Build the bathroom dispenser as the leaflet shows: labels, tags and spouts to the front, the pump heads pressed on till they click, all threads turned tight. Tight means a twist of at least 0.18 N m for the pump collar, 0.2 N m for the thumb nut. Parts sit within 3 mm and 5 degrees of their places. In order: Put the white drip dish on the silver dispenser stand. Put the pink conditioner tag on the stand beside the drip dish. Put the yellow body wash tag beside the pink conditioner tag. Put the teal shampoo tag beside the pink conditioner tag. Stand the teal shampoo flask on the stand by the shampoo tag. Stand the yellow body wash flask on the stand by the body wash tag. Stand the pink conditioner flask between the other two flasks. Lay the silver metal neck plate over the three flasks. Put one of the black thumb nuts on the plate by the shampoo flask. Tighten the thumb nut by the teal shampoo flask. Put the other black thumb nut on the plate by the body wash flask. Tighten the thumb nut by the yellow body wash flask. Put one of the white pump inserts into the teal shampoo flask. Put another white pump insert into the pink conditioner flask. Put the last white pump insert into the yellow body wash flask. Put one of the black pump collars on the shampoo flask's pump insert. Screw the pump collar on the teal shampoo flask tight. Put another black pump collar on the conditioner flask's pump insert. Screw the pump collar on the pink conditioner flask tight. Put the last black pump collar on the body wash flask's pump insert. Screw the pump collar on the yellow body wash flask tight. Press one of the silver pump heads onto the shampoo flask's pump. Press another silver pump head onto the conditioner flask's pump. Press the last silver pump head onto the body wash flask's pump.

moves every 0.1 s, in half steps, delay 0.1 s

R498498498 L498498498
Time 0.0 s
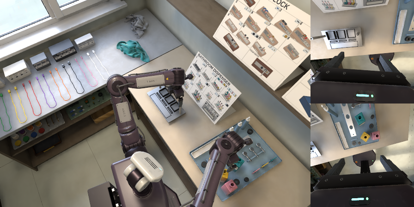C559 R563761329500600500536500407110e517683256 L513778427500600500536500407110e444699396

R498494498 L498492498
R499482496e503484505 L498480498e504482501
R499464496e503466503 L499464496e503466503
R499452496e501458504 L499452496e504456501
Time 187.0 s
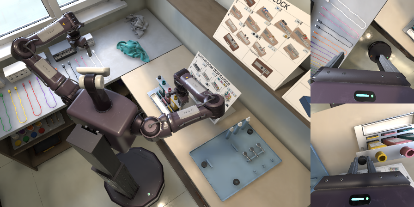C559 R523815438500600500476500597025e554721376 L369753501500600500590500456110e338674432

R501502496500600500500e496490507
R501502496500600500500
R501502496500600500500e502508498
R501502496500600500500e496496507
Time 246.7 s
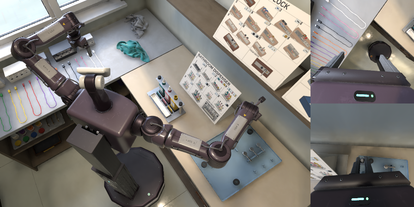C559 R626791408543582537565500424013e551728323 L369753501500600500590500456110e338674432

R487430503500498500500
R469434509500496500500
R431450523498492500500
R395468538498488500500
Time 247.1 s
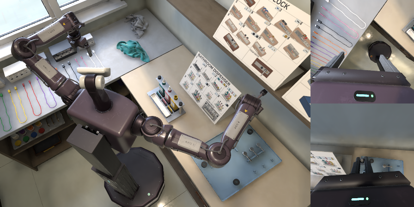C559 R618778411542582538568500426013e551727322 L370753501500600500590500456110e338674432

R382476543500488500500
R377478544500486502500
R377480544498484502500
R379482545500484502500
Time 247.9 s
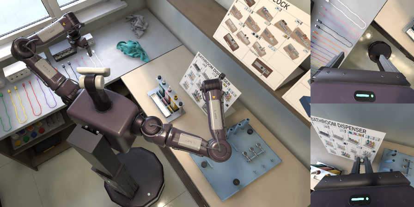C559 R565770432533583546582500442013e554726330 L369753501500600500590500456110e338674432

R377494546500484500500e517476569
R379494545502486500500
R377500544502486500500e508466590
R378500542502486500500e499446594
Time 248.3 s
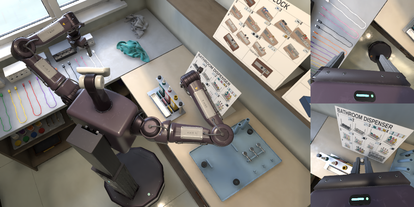C559 R538770443527582550588500452013e557720347 L369753501500600500590500456110e338674432

R386496540500486500500e490432592
R402500533500488500500e479432583
R432512522502492500500e481452557
R463522510502494500500e488480534
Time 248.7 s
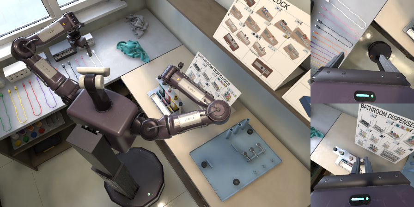C559 R517771451524582552591499459013e554706365 L369753501500600500590500456110e338674432

R485524501
R498520498
R501512496
R500504498
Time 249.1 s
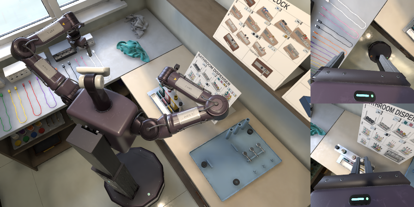C559 R515775452523582553592500461013e553706367 L369753501500600500590500456110e338674432

hold
hold
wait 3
R501500496
R503500497
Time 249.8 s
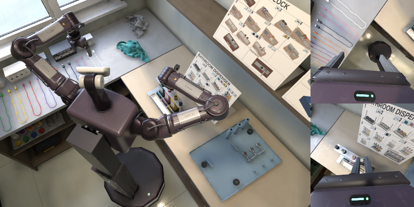C559 R515775452523582553592500461013e553707367 L369753501500600500590500456110e338674432

R503500497
hold
hold
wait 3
R501514496
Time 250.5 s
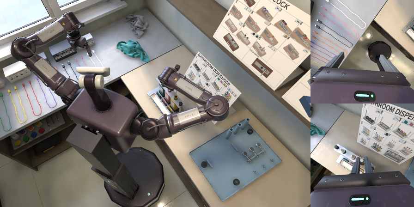C559 R516776452523582553592500461013e554707367 L369753501500600500590500456110e338674432

R501532496
R500552498
R498568498
R498574498e503528515
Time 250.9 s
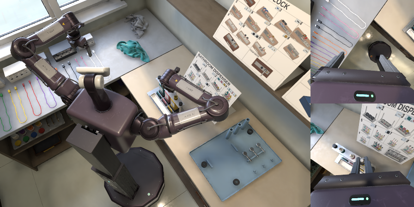C559 R516785452523582553592500461013e554712369 L369753501500600500590500456110e338674432

R500570498
R501556496
R499540496
R501526496
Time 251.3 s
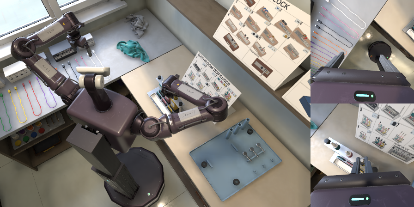C559 R516799452523582553592500460013e555718371 L369753501500600500590500456110e338674432

R501516496
R500508498
R498504498
hold
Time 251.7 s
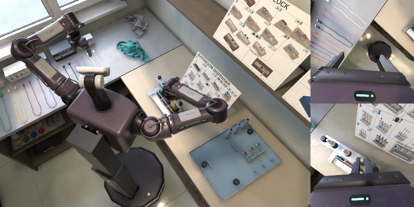C559 R516803452523582553592500461013e555719371 L369753501500600500590500456110e338674432

hold
hold
R500512498
R500524498
R500524498
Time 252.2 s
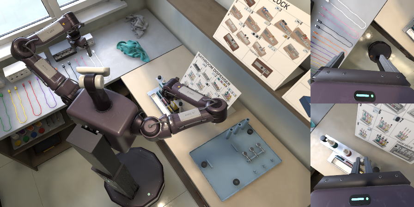C559 R516805452523582553592500461013e555721371 L369753501500600500590500456110e338674432

R501520496
R500512498
R500506498
Re498494508
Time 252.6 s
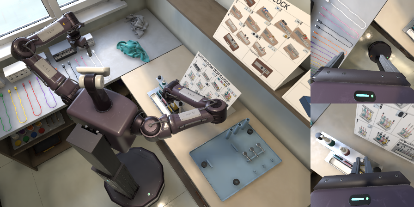C559 R516809452523582553592500461013e555722372 L369753501500600500590500456110e338674432

hold
hold
hold
R498502498500500500511
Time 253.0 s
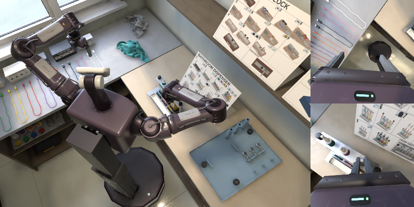C559 R516809452523582553592500460013e555721372 L369753501500600500590500456110e338674432

hold
hold
hold
hold
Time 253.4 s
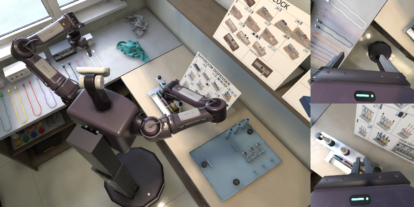C559 R516809452523582553592500460024e555721372 L369753501500600500590500456110e338674432

R500500498
hold
hold
hold
R500482498
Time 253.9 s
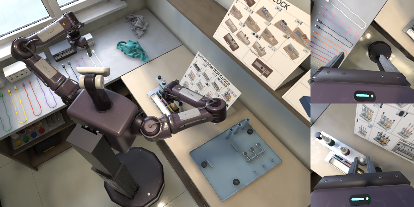C559 R516809452523582553592500460024e555721372 L369753501500600500590500456110e338674432

R501464494498498500500
R508452475493488494500
R519452453486476489524
R532482421477460483500
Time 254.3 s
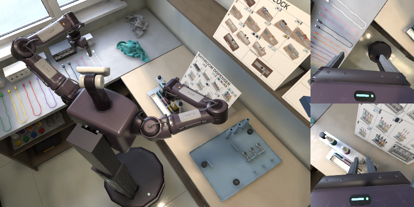C559 R517800447521584550595494470024e556718365 L369753501500600500590500456110e338674432

R542518395470444477500
R547534383468438477500
R547536381468436477500
R545536383468432478500
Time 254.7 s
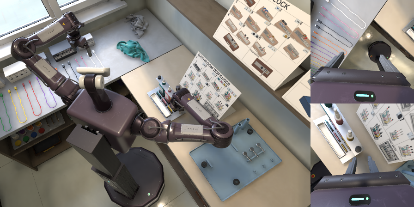C559 R527806422516591538595475518048e555725335 L369753501500600500590500456110e338674432

R542536384469430483500
R542534384471430485500
R542532384472430488500
R544534385474430490500
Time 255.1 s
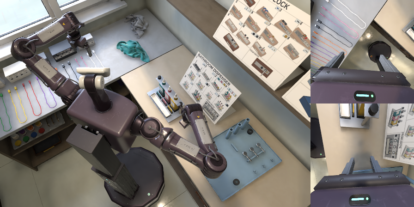C559 R536813396510597524568476569048e542734308 L369753501500600500590500456110e338674432

R544534385475428492500e443494436
R543534383474426496500e456470451
R544532385476428499500e465464463
R544534387480432500500e468474468
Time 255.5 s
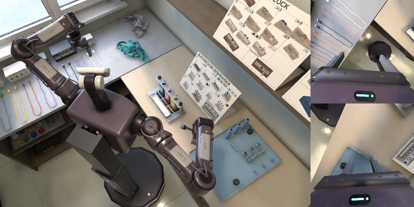C559 R546821370503600508520491598048e530730296 L369753501500600500590500456110e338674432

R543538391483440502500e473482475
R538544404489462502500e476488480
R530550423496482501500e485494486
R517548451498494500500
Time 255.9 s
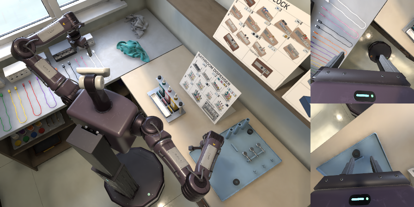C559 R554831349500600500489500599048e524727291 L369753501500600500590500456110e338674432

R507540477
R502530492
R500518498
R500510500
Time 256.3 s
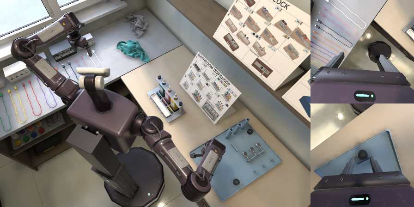C559 R555838346500600500489500599048e526727292 L369753501500600500590500456110e338674433

R498506500
hold
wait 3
R498498500
R496498501
